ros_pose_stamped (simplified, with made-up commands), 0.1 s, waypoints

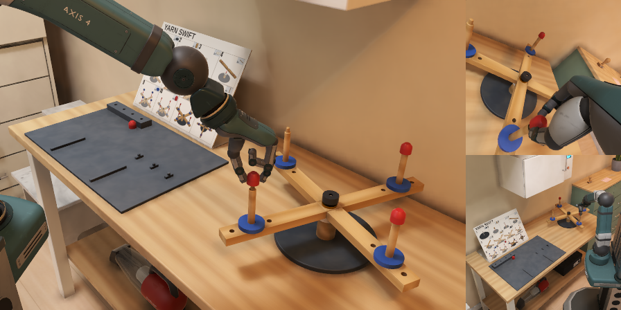R 162 -497 203, 2 -1 -100, 14 -99 1, 9, tips 14 31 124, 15 65 126, 6 45 64. Base. Camera -559 -531 655, 87 9 -49, 11 -99 1
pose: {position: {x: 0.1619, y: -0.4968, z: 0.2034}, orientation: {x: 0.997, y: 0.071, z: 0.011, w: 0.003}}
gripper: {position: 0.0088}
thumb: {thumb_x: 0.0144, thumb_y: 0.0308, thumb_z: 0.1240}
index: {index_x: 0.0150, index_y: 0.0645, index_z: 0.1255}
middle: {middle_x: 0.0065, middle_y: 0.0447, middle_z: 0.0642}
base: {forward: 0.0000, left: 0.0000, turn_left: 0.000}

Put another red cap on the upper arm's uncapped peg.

pose: {position: {x: 0.1619, y: -0.4968, z: 0.1954}, orientation: {x: 0.997, y: 0.072, z: 0.010, w: 0.003}}
gripper: {position: 0.0000}
thumb: {thumb_x: 0.0164, thumb_y: 0.0358, thumb_z: 0.1230}
index: {index_x: 0.0160, index_y: 0.0575, index_z: 0.1235}
middle: {middle_x: 0.0064, middle_y: 0.0438, middle_z: 0.0651}
base: {forward: 0.0000, left: -0.0001, turn_left: 0.000}
